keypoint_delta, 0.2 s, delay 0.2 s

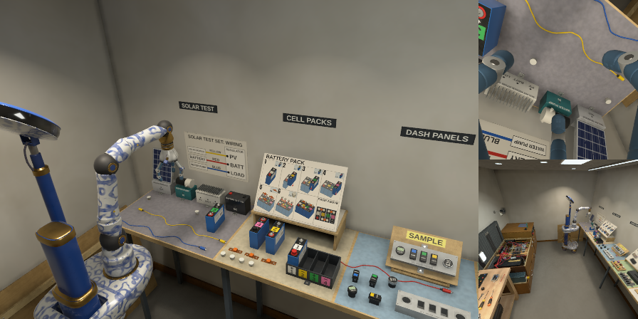R -381 794 1486, -1 100 0, -89 -1 46, 98, tips 0 -57 146, 49 29 147, -49 29 147. Base. Camera 1114, -2 44 90, 100 6 0

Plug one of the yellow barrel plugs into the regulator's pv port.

R585554488509499501498502498t500500500i500500500m500500500 B500500500
